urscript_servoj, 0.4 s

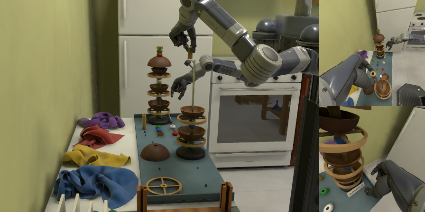R joints 95 50 -89 113 23 -72 79, 463 -400 138, 35 22 -91, 54 -84 0, 28, tips 15 17 125, 15 76 125, 6 43 74, -9 40 66, -22 39 59. L joints 29 95 -50 67 110 -97 -1, 493 70 443, -36 -23 -91, -54 84 0, 5, tips 15 -32 124, 16 -59 126, 7 -45 62, -10 -43 56, -22 -42 51. Torso joints 624. Base. Camera 747 1347 601, -11 -95 -28, -99 11 1
servoj([1.6622, 0.8645, -1.5607, 1.9797, 0.4088, -1.2557, 1.3845]) # right
rq_move(181) # right
set_thumb([0.015, 0.017, 0.125]) # right
set_index([0.015, 0.076, 0.125]) # right
set_middle([0.006, 0.043, 0.074]) # right
set_ring([-0.009, 0.040, 0.066]) # right
set_little([-0.022, 0.039, 0.059]) # right
servoj([0.5073, 1.6515, -0.8705, 1.1683, 1.9189, -1.6877, -0.0116]) # left
rq_move(243) # left
set_thumb([0.015, -0.032, 0.124]) # left
set_index([0.016, -0.059, 0.126]) # left
set_middle([0.007, -0.045, 0.062]) # left
set_ring([-0.010, -0.043, 0.056]) # left
set_little([-0.022, -0.042, 0.051]) # left
set_torso([0.624])
set_base([0.000, 0.000, 0.0000])

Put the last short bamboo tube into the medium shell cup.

set_index([0.015, 0.077, 0.125]) # right
set_little([-0.021, 0.039, 0.059]) # right
servoj([0.5147, 1.6352, -0.8636, 1.2597, 1.9173, -1.6653, 0.0602]) # left
rq_move(255) # left
set_thumb([0.016, -0.043, 0.121]) # left
set_index([0.018, -0.048, 0.121]) # left
set_ring([-0.011, -0.042, 0.056]) # left
